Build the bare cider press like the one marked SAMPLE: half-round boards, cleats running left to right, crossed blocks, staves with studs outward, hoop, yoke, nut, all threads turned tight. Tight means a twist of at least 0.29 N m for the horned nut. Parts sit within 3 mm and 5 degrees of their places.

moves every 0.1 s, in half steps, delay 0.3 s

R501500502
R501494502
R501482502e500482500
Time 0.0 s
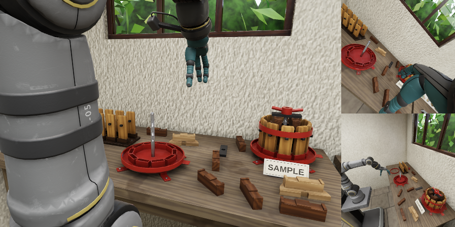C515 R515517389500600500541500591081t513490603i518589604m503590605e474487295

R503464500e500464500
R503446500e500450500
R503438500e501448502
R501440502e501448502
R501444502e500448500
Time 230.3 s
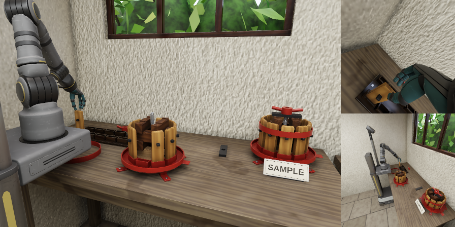C515 R380569537500600500534500594027t512519605i520559606m505559606e378469454

R501516502
R503534503t500505500i500496500m500497500
R503546503t500507500i500493500m500494500
R504546502
R503530500t500506500i500493500m500494500
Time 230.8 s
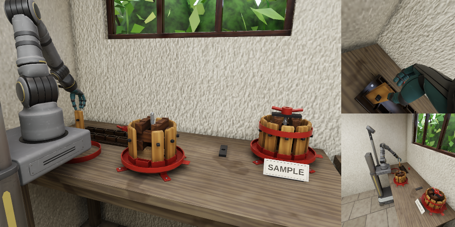C515 R381570537500600500535500594027t512519605i520559606m505559606e377470454

Rt500506500i500493500m500494500
Rt500505500i500493500m500494500
Rt500502499i500497499m500498499
Rt501510497i499495498m500497498
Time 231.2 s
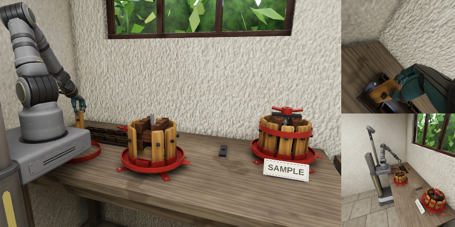C515 R381577538500600500534500594016t512525605i520553606m505554606e370473458

Rt502518493i498492496m500494496
Rt503523491i498489496m499491496
Rm499491496
Ri498488496m499490496
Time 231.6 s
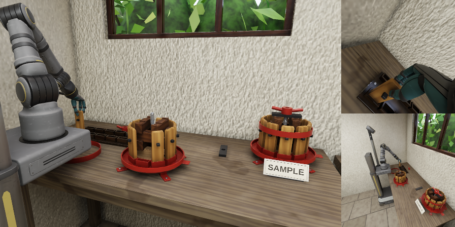C515 R381578537500600500534500594011t512526605i520549606m505550606e369474458

hold
R503488500
R503474500
R502466499
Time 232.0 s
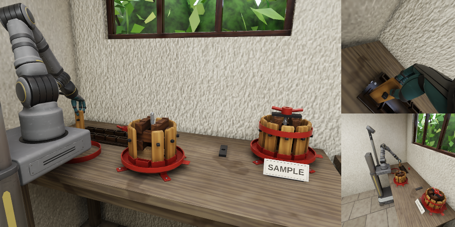C515 R381578538500600500534500594009t512529604i520549606m505550605e369474458

R502464499
R507468496497498503500
R513472494494498505500
R523480490491496508500
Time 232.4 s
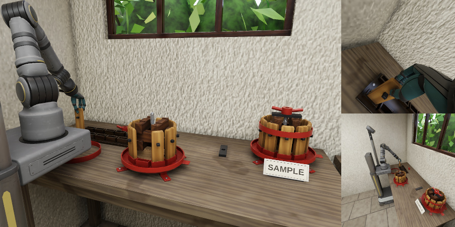C515 R381574537500600500535500594009t512528605i520549606m505550605e373472457

R528488486489496509500
R531496484489496512500
R532498482489494512500
R538500480488494513500
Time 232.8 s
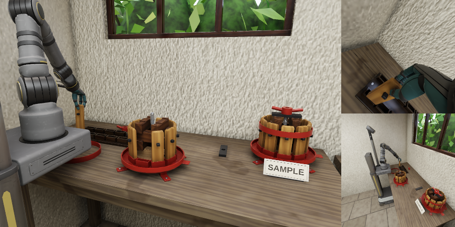C515 R383569536497600496533504594009t512528605i520549606m505550605e380469454

R546502476486492515500
R561506463483490520500
R577508449480486525500
R599510425479482531500
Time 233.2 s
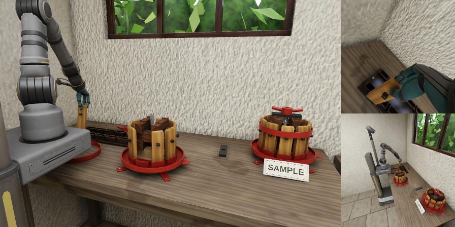C515 R389569533490599489530513595009t512528605i520549606m505550605e387468453

R613508407482480534500
R620502391488480535500
R619496381493484532500
R616492371498486525500
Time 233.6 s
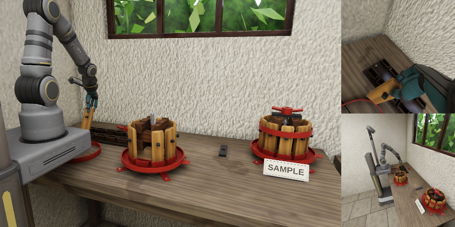C515 R402571522477594476519528594009t512528605i520549606m505550605e395468452

R610490365501490520500
R605486362503494516500
R600482358505498512500
R597478355508502506500
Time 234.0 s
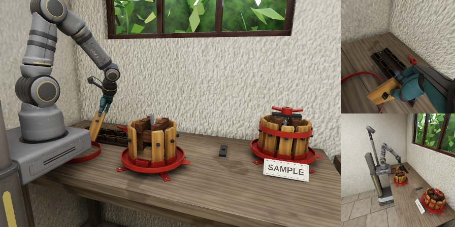C515 R422570502463588470504533594009t512528605i520549606m505550605e401468449

R591476352511504501500
R588474355512508495500
R584474359512512490500
R579476371511514482500
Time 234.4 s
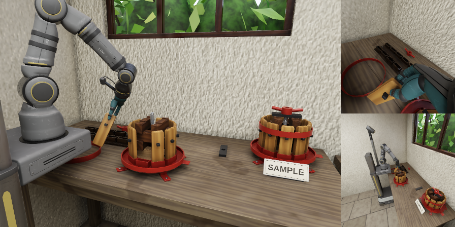C515 R436567481457587474501529596009t512528605i520549606m505550605e406468445

R574480383512516477500
R575486400512518468500
R580492418511522461500
R579498445510524454500
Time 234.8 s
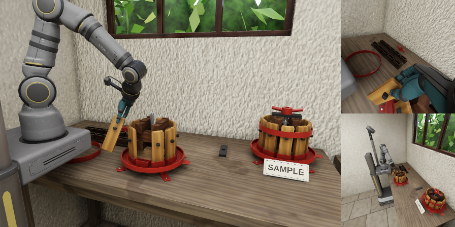C515 R453562454462591486510519598009t512528605i520549606m505550605e409468440

R573502471509526450500
R558508500506520458500
R543514516502514472500
R524512519501506486500
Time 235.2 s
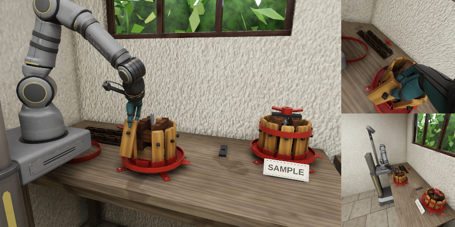C515 R467562441483599497526507596009t512528605i520549606m505550605e411468437

hold
hold
R500500503
hold
